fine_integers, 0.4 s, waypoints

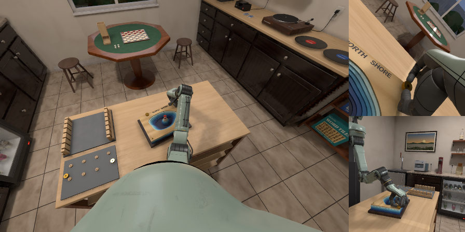R 755 -99 63, 8 -7 -99, 92 40 4, 9, tips 22 36 128, 24 74 130, 8 54 76, -14 52 68. Base. Camera 103 -11 796, 59 -9 -81, -15 -99 0
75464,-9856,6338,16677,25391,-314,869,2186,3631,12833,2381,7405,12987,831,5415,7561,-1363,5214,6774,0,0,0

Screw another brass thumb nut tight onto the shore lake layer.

75069,-9797,6338,23371,20437,377,0,2334,4182,12587,2479,6688,12624,833,5335,7611,-1362,5222,6776,-3,-2,-4
